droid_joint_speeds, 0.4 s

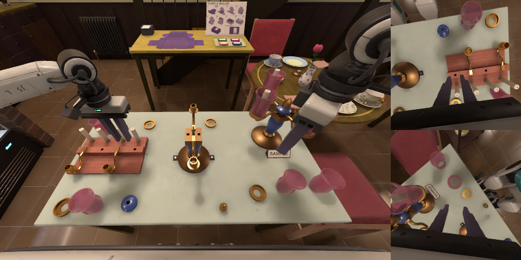R joints 101 62 -88 122 -79 98 -164, 370 -253 226, 0 0 -100, -71 71 0, 45. L joints 86 54 -87 103 -92 91 -130, 457 263 138, -1 -1 -100, -1 100 0, 27. Torso joints 345. Base. Head 0 50. Camera 147 0 549, 64 0 -77, 0 -100 0

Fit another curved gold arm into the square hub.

[0.00, 0.00, 0.00, 0.00, 0.00, 0.00, 0.00, 0.65, -0.18, 0.24, -0.05, -0.17, -0.13, -0.20, -0.41, 0.79, 0.001, 0.000, 0.000, 0.000, 0.00, 0.00]
